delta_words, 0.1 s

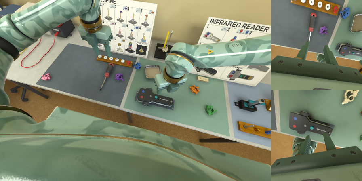R 131 435 215, 0 100 0, 97 0 25, 40. L -150 352 369, 0 100 0, 96 0 -26, 46. Base. Camera 1361, 0 90 45, 100 0 0

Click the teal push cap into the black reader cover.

R right 53 up 37 near 6 tipnear 1 cw 9 L right 1 tipaway 0
